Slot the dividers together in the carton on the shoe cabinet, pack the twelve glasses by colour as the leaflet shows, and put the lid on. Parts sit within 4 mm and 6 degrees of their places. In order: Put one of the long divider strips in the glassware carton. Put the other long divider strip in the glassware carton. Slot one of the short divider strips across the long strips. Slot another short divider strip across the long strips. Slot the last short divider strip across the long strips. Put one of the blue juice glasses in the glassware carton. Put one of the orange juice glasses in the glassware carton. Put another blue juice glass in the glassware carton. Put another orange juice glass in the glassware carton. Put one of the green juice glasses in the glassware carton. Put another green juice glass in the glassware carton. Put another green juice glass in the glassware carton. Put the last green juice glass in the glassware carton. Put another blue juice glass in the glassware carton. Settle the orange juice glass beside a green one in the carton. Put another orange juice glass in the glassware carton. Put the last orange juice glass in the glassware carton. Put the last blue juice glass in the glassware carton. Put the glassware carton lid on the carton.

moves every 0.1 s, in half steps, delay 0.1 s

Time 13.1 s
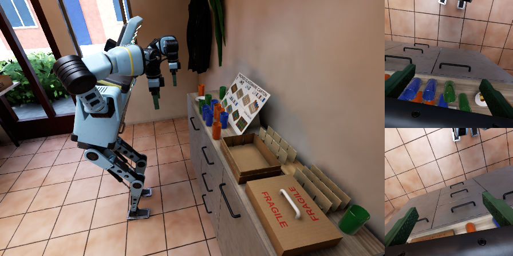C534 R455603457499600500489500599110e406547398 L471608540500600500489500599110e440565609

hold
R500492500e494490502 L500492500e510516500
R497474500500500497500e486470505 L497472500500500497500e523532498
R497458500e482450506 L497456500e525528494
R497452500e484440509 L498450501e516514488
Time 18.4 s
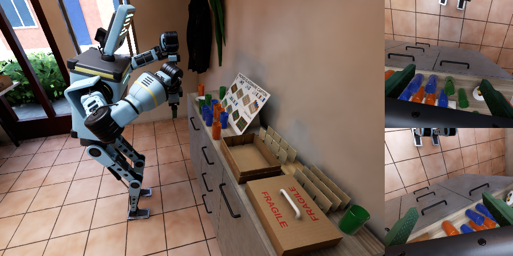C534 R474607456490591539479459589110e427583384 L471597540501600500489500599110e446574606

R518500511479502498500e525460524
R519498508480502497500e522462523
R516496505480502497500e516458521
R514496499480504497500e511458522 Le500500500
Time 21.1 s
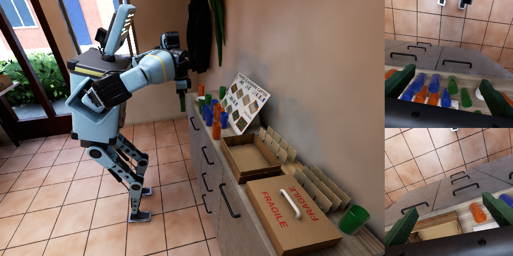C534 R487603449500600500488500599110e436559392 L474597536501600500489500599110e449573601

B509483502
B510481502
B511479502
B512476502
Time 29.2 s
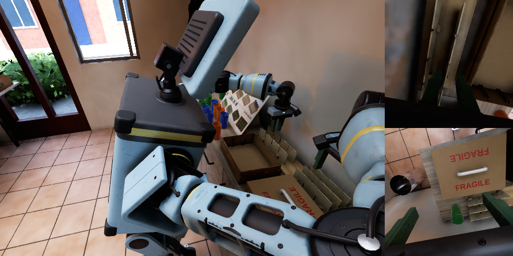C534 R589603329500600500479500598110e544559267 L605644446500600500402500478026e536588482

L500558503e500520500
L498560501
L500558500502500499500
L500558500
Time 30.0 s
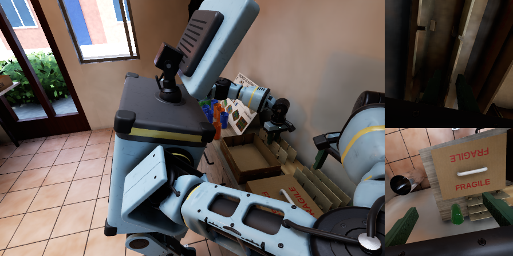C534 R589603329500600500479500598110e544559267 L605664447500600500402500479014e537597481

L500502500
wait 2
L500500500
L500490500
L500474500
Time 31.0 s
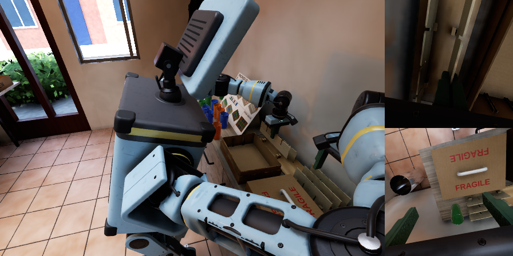C534 R589603329500600500479500598110e544559267 L604649445500600500402500478002e536589482

L470412453
L458428434500502500500
L450452417
L446470411498502501500
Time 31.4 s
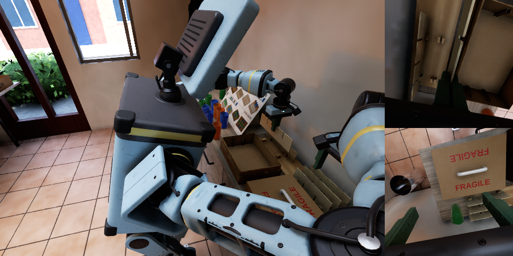C534 R589603329500600500479500598110e544559267 L596633432501600501402501479002e536581481

L443486408500502503500
L443492408
L448494414500502500500e512484466
L455496426
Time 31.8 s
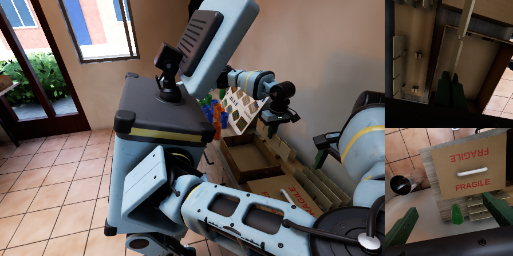C534 R589603329500600500479500598110e544559267 L584631412500600501402501480002e538578474

L468498447498502501500
L480498467
L492498486
hold
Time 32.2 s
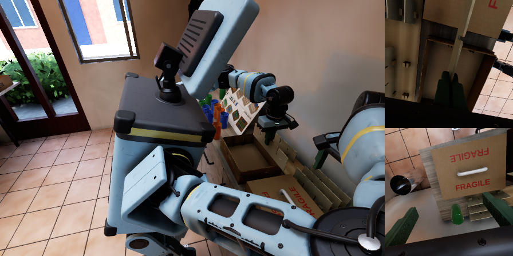C534 R589603329500600500479500598110e544559267 L579630404500600500402500481002e539577470

L500500500
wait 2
L500504510
L497510522499500498500
L494518542494500499500
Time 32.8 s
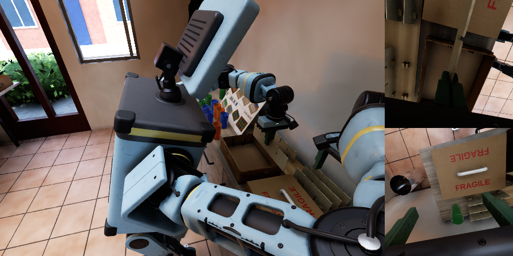C534 R589603329500600500479500598110e544559267 L579631405500600500402500481002e539577473

L493524560492502499500
L491528572492502499500
L491532572493500498500
L493534558494500499500
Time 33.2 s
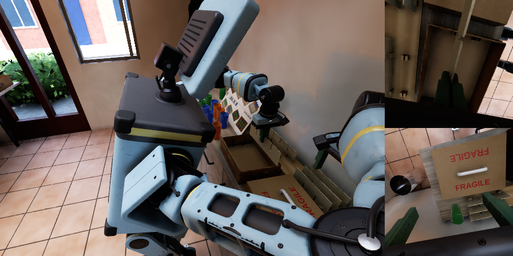C534 R589603329500600500479500598110e544559267 L577636419502600494402500482002e532583488

L496534541
L495532524
L496530515
L500524513
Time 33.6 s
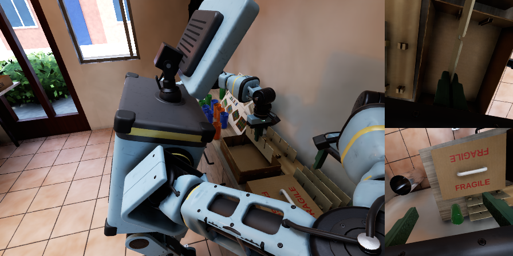C534 R589603329500600500479500598110e544559267 L576643427502600492402500482002e529587493

L498518511
L499516506506500501500
L500518500510500500500e511494484
L501524494511500502500
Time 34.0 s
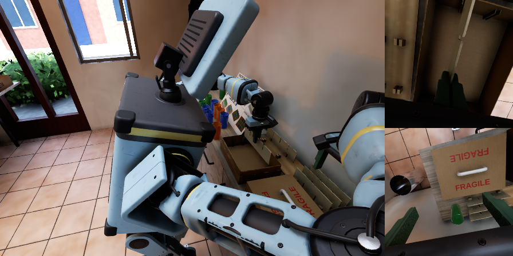C534 R589603329500600500479500598110e544559267 L575648428501600495402500482002e529588492

L502528496508500501500
L500534497
L502536499
L500542500
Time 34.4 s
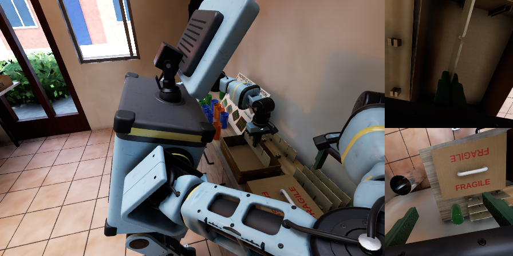C534 R589603329500600500479500598110e544559267 L576654428501600500402501482002e531590490

L500544500
L499538498
L499530498
L500520500
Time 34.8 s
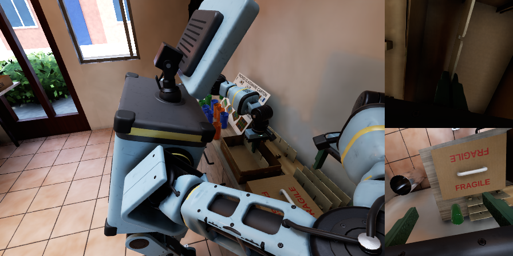C534 R589603329500600500479500598110e544559267 L575663428501600500402501482002e531595490

L500514500
hold
L500502500501500502516
hold
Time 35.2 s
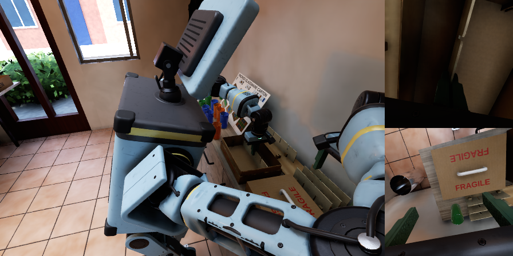C534 R589603329500600500479500598110e544559267 L575665427500600500402501482002e532595489

hold
hold
hold
hold
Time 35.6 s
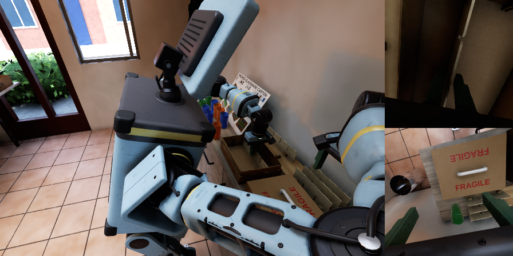C534 R589603329500600500479500598110e544559267 L575665427500600500402500482018e532596489

L500486500
L500470500
L502444499
L504424502
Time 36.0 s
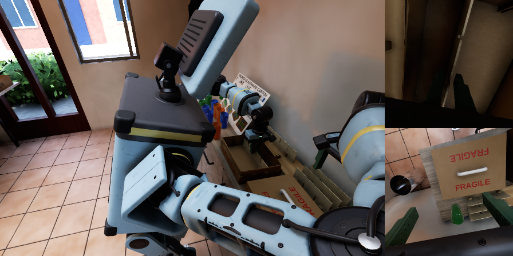C534 R589603329500600500479500598110e544559267 L575659427500600500402500482018e531592489

L522416513e497456502
L546426525500498500529e501460494
L573452538e508478484
L592476549500498500500e515494476
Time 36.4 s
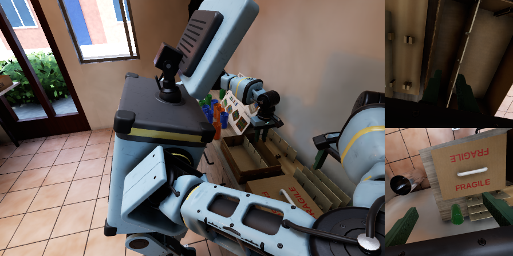C534 R589602329500600500479500598110e544559267 L585643433500600500402500481040e532585488

L598492554500498500500e520504467
L598494554500498500500e525506456
L592494549
L580498543502498499500
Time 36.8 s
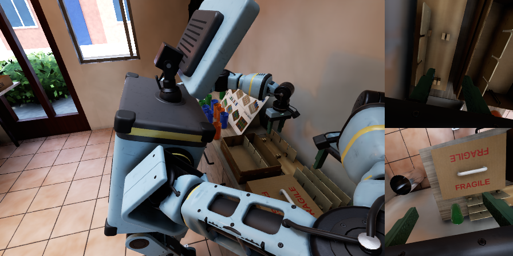C534 R589603329500600500479500598110e544559267 L606642444499600500402499480047e537586479

L557500530500498497500
L534500519500498497500
L516502511
hold
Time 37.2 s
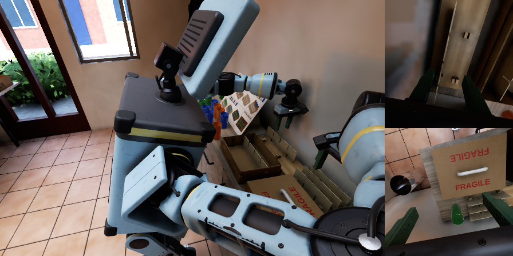C534 R589603329500600500479500598110e544559267 L614641449500600500402500479047e540587471

hold
hold
L503512500
L503528500
L500552500
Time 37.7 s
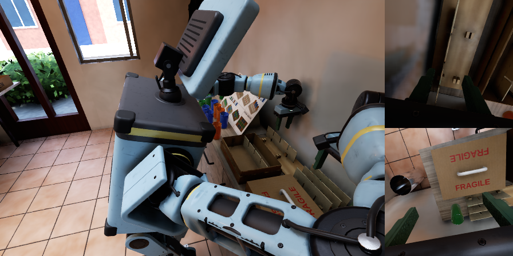C534 R589603329500600500479500598110e544559267 L614643449500600500402500479047e541588471

L500568500
L500578500
L500572500
L500556500
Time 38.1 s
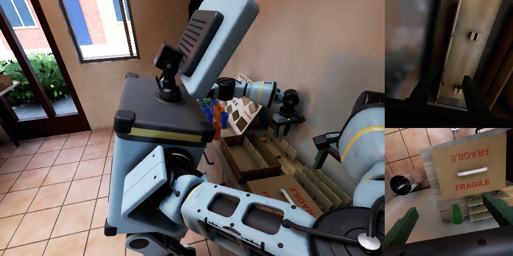C534 R589603329500600500479500598110e544559267 L614658449500600500402500479047e541596471

L500536500500500500460
L500518500500500500460
L500508500500498500460
L500502500500498500473
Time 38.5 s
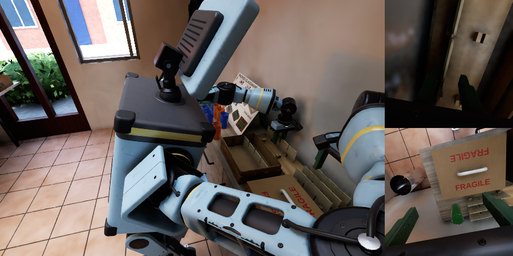C534 R589603329500600500479500598110e544559267 L614665449500600500402500479020e541599470

hold
hold
hold
hold
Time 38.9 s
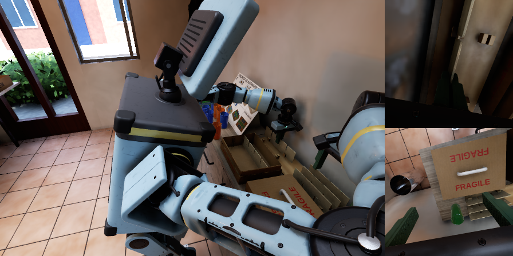C534 R589603329500600500479500598110e544559267 L614665449500600500402500478002e541599470

hold
L500490500
L500474500
L499448498
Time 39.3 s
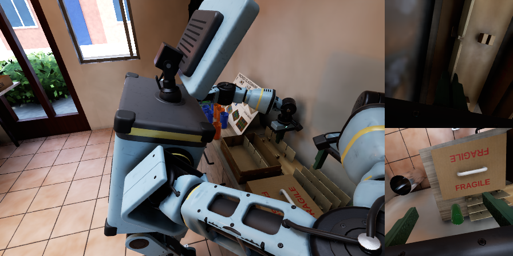C534 R589603329500600500479500598110e544559267 L614663449500600500402500478002e541598470

L498428497
L490412490500502500500
L480404483
L463410468
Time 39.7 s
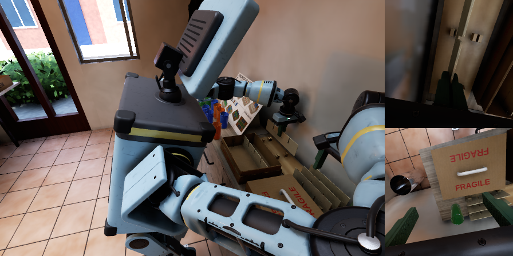C534 R589603329500600500479500598110e544559267 L613647447501600500402501479002e540588474

L448426451
L436448441501502502500
L428468434e486470521
L424484429498502501500
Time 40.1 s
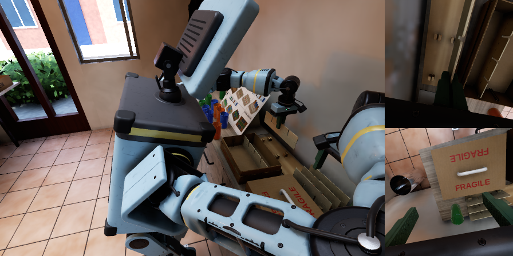C534 R589603329500600500479500598110e544559267 L601633436501600501402501480002e536580479

L423492428498502501500
L422496426
L422498426
L422498426500502503500
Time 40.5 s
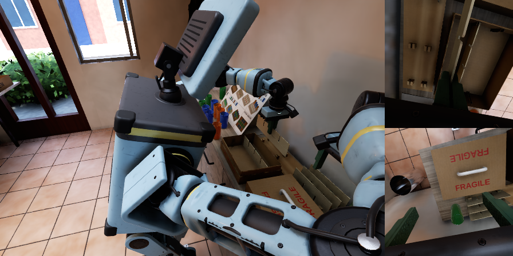C534 R589603329500600500479500598110e544559267 L585631421501600500402501480002e535578480

L423496428
L430496433500502500500
L441498444500502500500
L457500460
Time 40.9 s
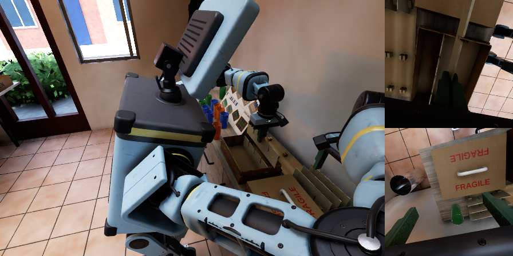C534 R589603329500600500479500598110e544559267 L569630406501600501402501482002e537576475

L475500476
L487500490
hold
L500500500
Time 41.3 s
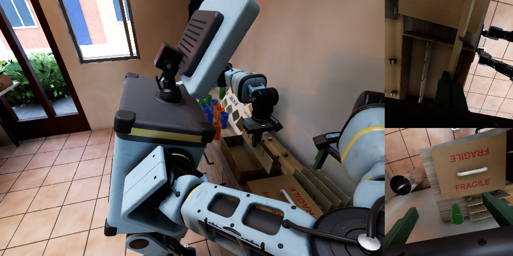C534 R589603329500600500479500598110e544559267 L564630401500600500402500482002e538576474

hold
hold
hold
R502504503500496500460 L499504508
R504508509500490500460 L497510522497500500500e489500526
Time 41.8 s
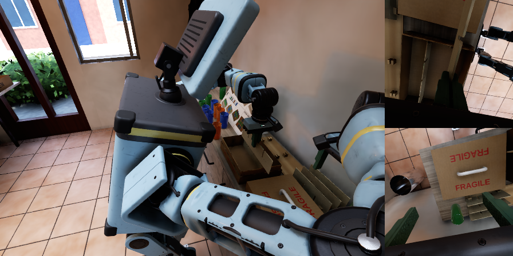C534 R589603329500600500478500597101e544559267 L564630402500600500402500482002e538576474

R510516517500482500460 L492518543494500499500
R515522526500474500460 L490524560492500499500
R518526531500468500460 L488532571492500499500
R521530534499464498468 L488534571492500499500
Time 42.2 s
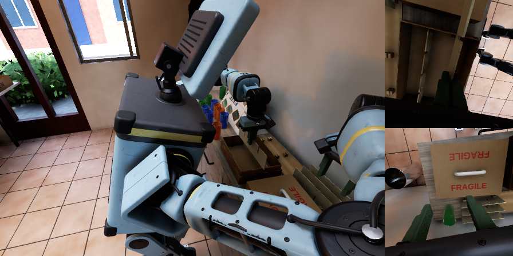C534 R592607335500600500460500592044e548561271 L562635414501600495402500482002e531580487

R521532534499464498500 L490536557
R521532534500464500500e524506529 L493534538
R522532533502462499500e524504532 L495534524
R524532535502462499500 L499530516
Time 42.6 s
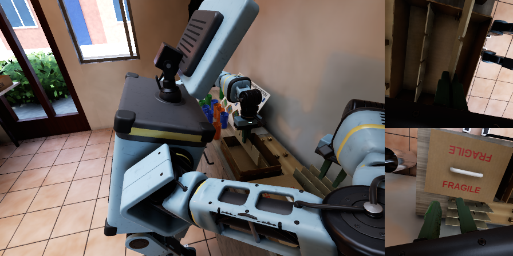C534 R597614342500600500436500577026e554562278 L560642423502600493402500482002e526584496

R521534534499462498500 L498524514
R522530536499462498500 L498514511
R521532534500464500500 L499516506504500499500
R521532534500464500500 L500520500508500501500
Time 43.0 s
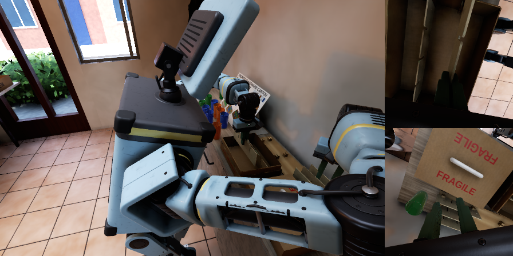C534 R602621350500600500417500556026e559566285 L560647425502600494402501482002e525587498

R521532534502462499500 L501524494510500503500
R522532536500462497500 L502530496508500501500
R521532534499464498500e516510535 L500534497506500501500
R521532534500464500500 L499536498
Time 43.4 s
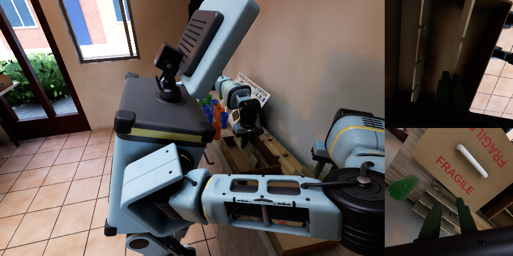C534 R606628358500600500405500530026e564569293 L560653425500600500402500482002e528589494

R521532534500462500500 L500540500
R521532534499462498500 L500544500
R522532536499464498500 L502538499e503514498
R521532534500464500500 L500530500
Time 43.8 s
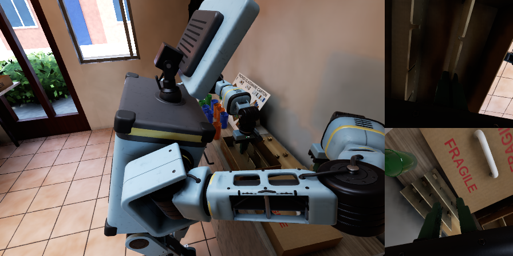C534 R611635365500600500400500503026e568574301 L560662424500600500402500482002e529593493

R518528531502466499500 L500520500
R518522527502472499500 L500514500
R513516520499480498500
R507512512499488498500 L500502500500500500516
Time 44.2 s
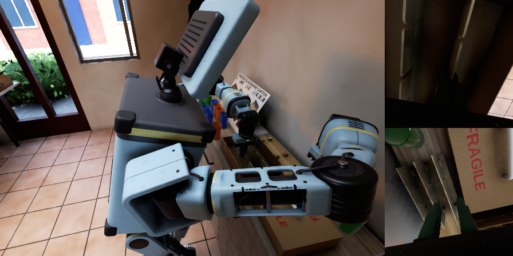C534 R614640371500600500402500481026e570578308 L560665424500600499402500483002e529595494

R504506505500494500500
hold
hold
hold
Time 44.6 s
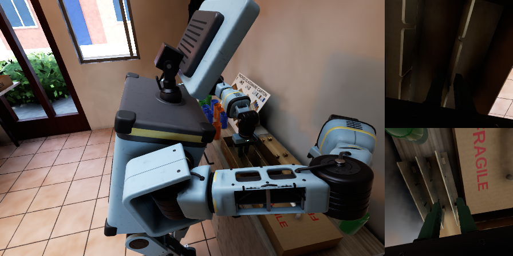C534 R615641372500600500402500479026e570579309 L560665424500600500402500483018e529595493

hold
L500498500
L500488500
L500474500
L500448500
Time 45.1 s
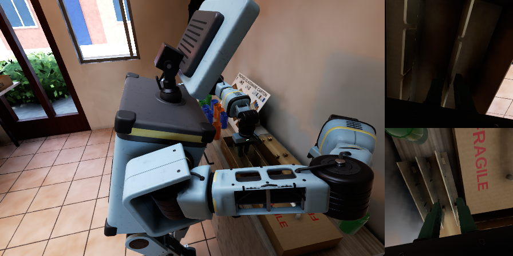C534 R615641372500600500402500479026e570579309 L560663424500600500402500483018e529593494

L498424501
L499406508
L496398518e481442514
L490402537
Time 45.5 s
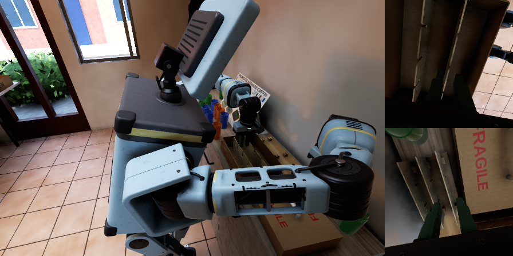C534 R615641372500600500402500479026e570579309 L560643426500600500402500482018e526583496

R498500501 L486412555
L482430576
L480448590
L478470601
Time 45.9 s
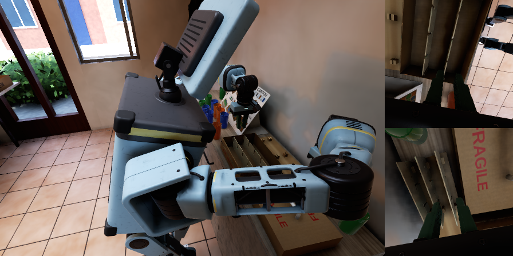C534 R614641372500600500402500479026e570579309 L556627442500600500402500482018e514577506

L476484605e419508558
L476492608e415510554
L476496608e416512545
L476496605e417518540
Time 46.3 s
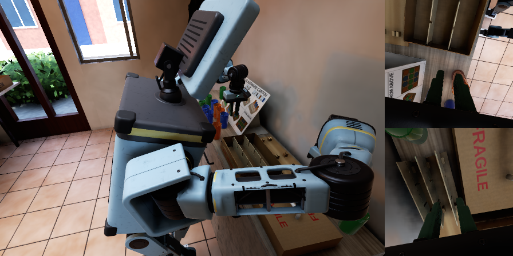C534 R614641372500600500402500479026e570579309 L551625465500600500402500482018e495580518

L478496604e421516532
L479498598
L482498586
L487498560
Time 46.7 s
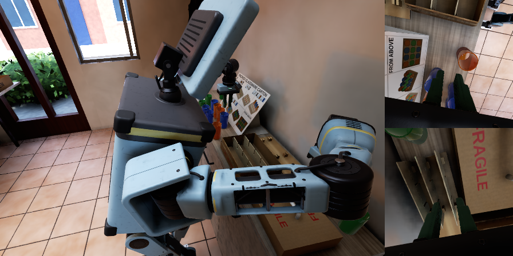C534 R614641372500600500402500479026e570579309 L546624486500600500402500482018e480584524

L492498536
L496498515
hold
hold
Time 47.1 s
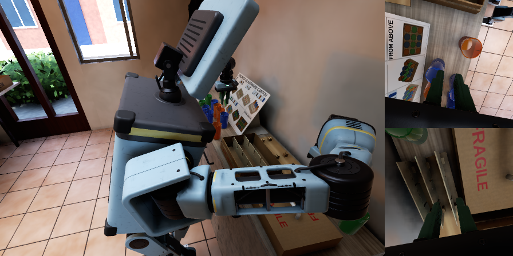C534 R614641372500600500402500479026e570579309 L545624491500600500402500482018e477584524

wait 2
R501512502500498500500
R503526500500496500500
R503548500500494500500e504518505
R504564502502494499500e505524506
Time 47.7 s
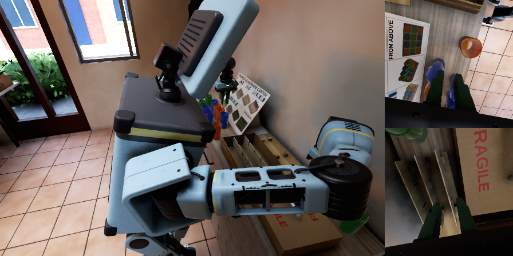C534 R615645372500600500403500477026e570581310 L545624491500600500402500482018e477584524

R501572502
R500568500
R500554500
R500536500499500498474
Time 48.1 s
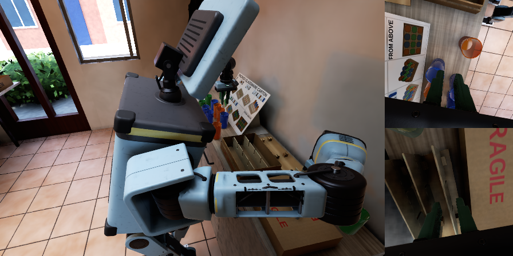C534 R615660372500600501403500475026e571588311 L545624491500600500402500482018e477584524

R500518500
R498508501500500500500
hold
hold
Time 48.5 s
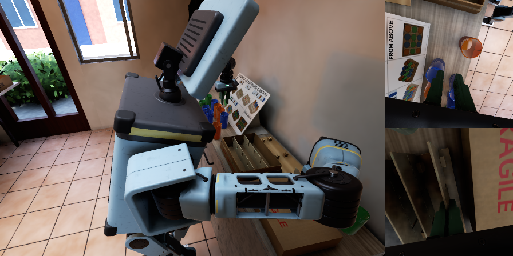C534 R615663373500600500403500475002e571589311 L545624491500600500402500482018e477584524

hold
R500500500
R500490500
R500474500
R500448500 L500500500
R498428504e496460498
